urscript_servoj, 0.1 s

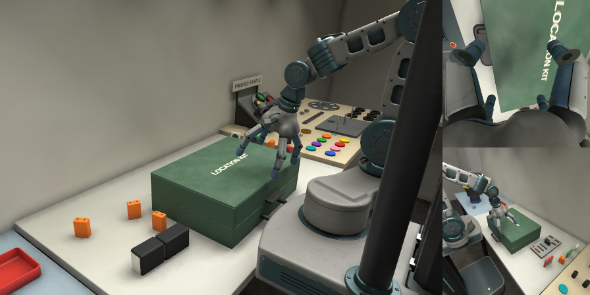R joints 110 -110 -10 138 -1 37 47, 312 -150 170, 27 1 -96, 67 -72 18, 154, tips 0 -86 157, 86 0 157, 0 87 157, -87 0 157. Torso joints 590. Base. Camera -92 680 563, 53 -76 -38, -81 -58 4
servoj([1.9179, -1.9259, -0.1809, 2.4020, -0.0114, 0.6452, 0.8120])
rq_move(10)
set_thumb([0.000, -0.086, 0.157])
set_index([0.086, 0.000, 0.157])
set_middle([0.000, 0.087, 0.157])
set_ring([-0.087, 0.000, 0.157])
set_torso([0.590])
set_base([0.000, 0.000, 0.0000])

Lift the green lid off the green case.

servoj([2.1041, -1.8238, -0.1250, 2.3864, -0.1148, 0.5301, 0.5893])
set_thumb([0.000, -0.087, 0.157])
set_middle([0.000, 0.086, 0.157])
set_base([0.000, 0.000, -0.0003])
